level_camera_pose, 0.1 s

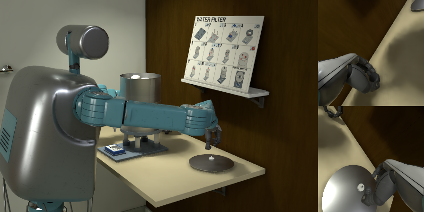R 234 547 1523, 0 100 0, 59 0 81, 20, tips 16 23 106, 17 72 108, 6 43 74. L 46 583 1927, 0 100 0, -99 0 -16, 27, tips 15 -26 124, 24 -68 125, 7 -68 125. Base. Camera 618, 0 23 97, 100 -1 0
R559637631500600500559500581020t500500500i500500500m500500500 L511646732500600500401500484027t500500500i500500500m500500500 B500500500

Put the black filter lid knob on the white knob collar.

R558637631500600500559500581020 L510636733500600500401500484013t501488497i499507498m500505498
